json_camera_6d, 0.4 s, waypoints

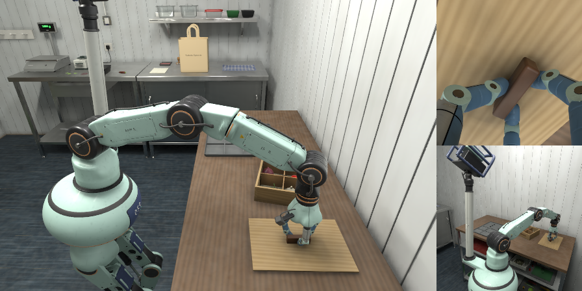R 244 279 820, 2 88 48, 4 -48 88, 28, tips 0 -9 146, 23 17 147, -23 17 147. Base. Camera 673, -1 -87 -49
{"arm": {"position": [0.244, 0.279, 0.820], "rotation": [-0.999, -0.002, 0.041, 0.036, -0.480, 0.876], "gripper": 0.028, "thumb": [0.000, -0.009, 0.146], "index": [0.023, 0.017, 0.147], "middle": [-0.023, 0.017, 0.147]}, "base": [0.000, 0.000, 0.000]}

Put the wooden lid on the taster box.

{"arm": {"position": [0.242, 0.217, 0.789], "rotation": [-0.999, 0.004, 0.034, 0.028, -0.480, 0.877], "gripper": 0.013, "thumb": [0.000, 0.010, 0.135], "index": [0.019, -0.001, 0.142], "middle": [-0.021, 0.002, 0.143]}, "base": [0.000, 0.000, 0.000]}
